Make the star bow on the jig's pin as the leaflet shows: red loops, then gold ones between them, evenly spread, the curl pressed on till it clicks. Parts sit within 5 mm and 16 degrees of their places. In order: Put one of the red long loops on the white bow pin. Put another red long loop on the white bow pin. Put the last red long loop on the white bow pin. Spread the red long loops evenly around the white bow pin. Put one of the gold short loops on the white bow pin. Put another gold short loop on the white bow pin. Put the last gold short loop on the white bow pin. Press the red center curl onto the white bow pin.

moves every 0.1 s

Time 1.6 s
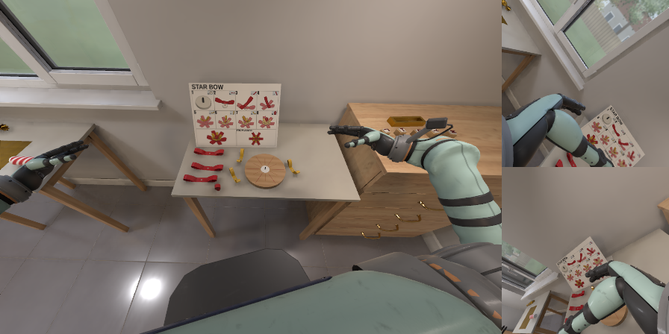C553 R558575331400507501503534594081t513490603i518589604m503590605e618596243 L391580322582497558553464423080t513510603i518411604m503411605e387605214

R500499499 L500499499
B502501496
B506503484
B512506469
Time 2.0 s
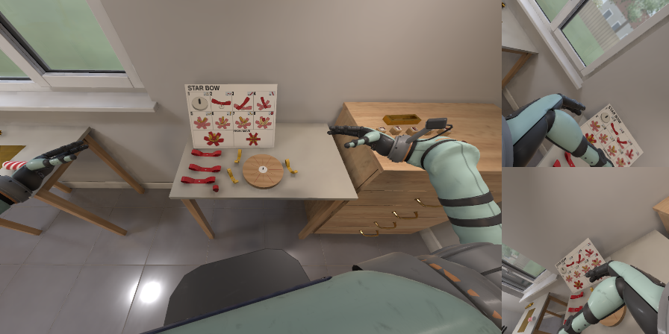C553 R558575331400507501503533594081t513490603i518589604m503590605e618596244 L391579322582497558553464423080t513510603i518411604m503411605e386605215

B517509456
B522511445
B526513436
B527513432
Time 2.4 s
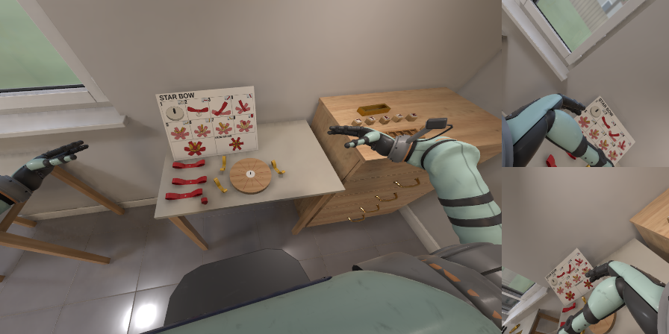C553 R558575331400507501503533594081t513490603i518589604m503590605e618596243 L391580322582497558553464423080t513510603i518411604m503411605e387605215

L500499501 B527513431
B526513434
B523511441
B519509452
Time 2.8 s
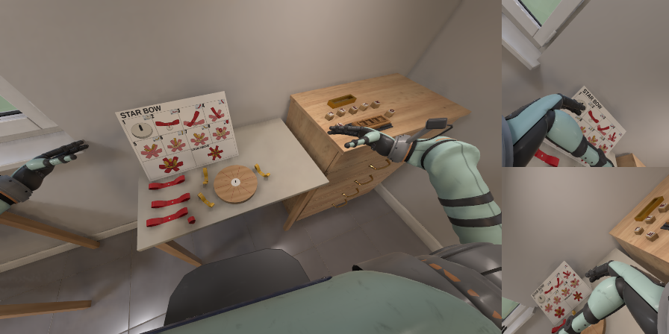C553 R559575331400507501503534594081t513490603i518589604m503590605e619596243 L391580322582497558553464423080t513510603i518411604m503411605e388605211

L502497498 B514507465
B508505479
hold
R502498497
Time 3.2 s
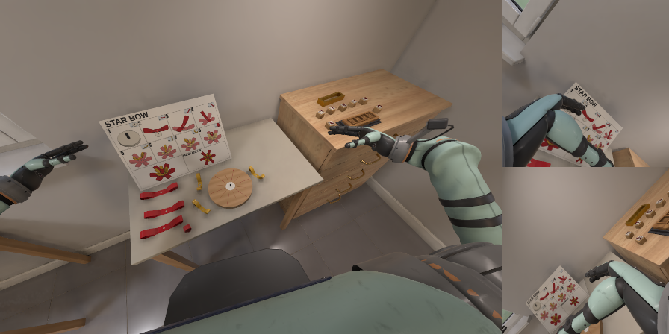C553 R559575330400507501503534594081t513490603i518589604m503590605e619595241 L391580321582497558553464423080t513510603i518411604m503411605e387605213

hold
hold
hold
hold
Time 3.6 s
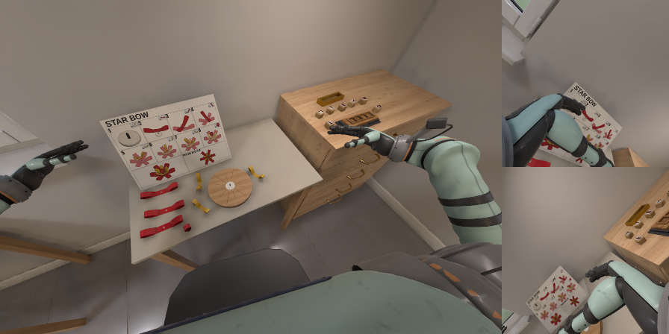C553 R558575331400507501503534594081t513490603i518589604m503590605e618596243 L391580322582497558553464423080t513510603i518411604m503411605e386605214

hold
hold
hold
R500500499e503497499 L500500499e497498498
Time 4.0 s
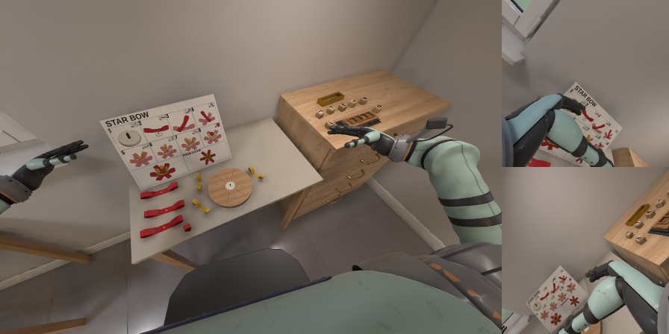C553 R558575331400507501503534594081t513490603i518589604m503590605e618595243 L391580322582497558553464423080t513510603i518411604m503411605e387605214

R500506500e509492497 L500506500e489494492
R500514500e513493496 L500515500e483495488
R500521500e511500496 L500522500e483500489
R500526500499500500500e508506497 L500525500e487504491
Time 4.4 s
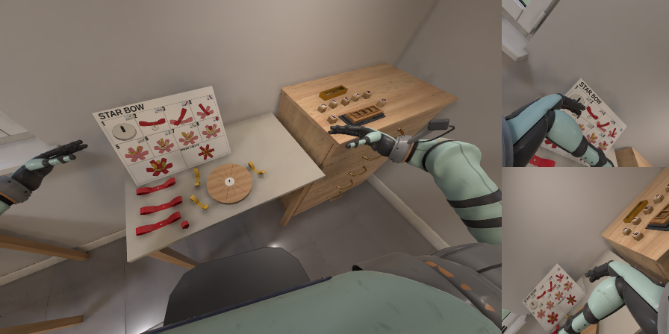C554 R559576329400507501503534594081t513490603i518589604m503590605e623586239 L392581320582497558553464423080t513510603i518411604m503411605e381596207

R500523500e505509498 L500522500e490506494
R500520499e503511498 L500520499e492508496
R500518499e503511499 L500518499499500500500e492508496
R500516499e502512499 L500516499e492508497
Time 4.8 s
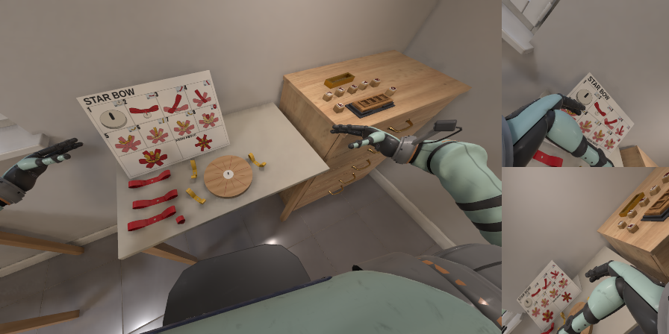C556 R560576324400507501504535594081t513490603i518589604m503590605e626581233 L393580316582497558553463424080t513510603i518411604m503411605e378589201

R501513499501500500500e502511499 L500512499501500500500e492506497
R500505498e503506499 L500505498e492500497
R500499498e502501499 L500499498e495497498
Re500499500
